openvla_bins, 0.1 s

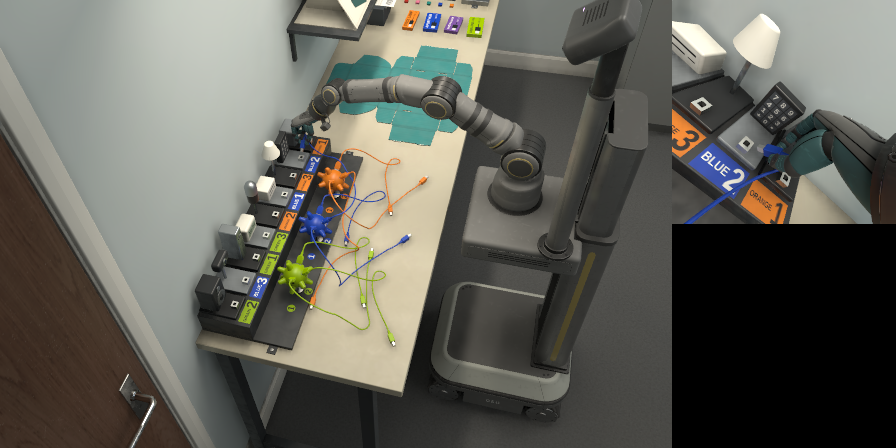R -97 -247 2000, 5 68 74, -96 -18 23, 2, tips 15 30 104, 13 50 105, 6 38 53. Base. Camera 1491, -7 -64 -77

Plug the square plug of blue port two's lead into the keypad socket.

129 130 129 128 128 128 0 128 128 128 128 128 128 128 128 128 128 128 128
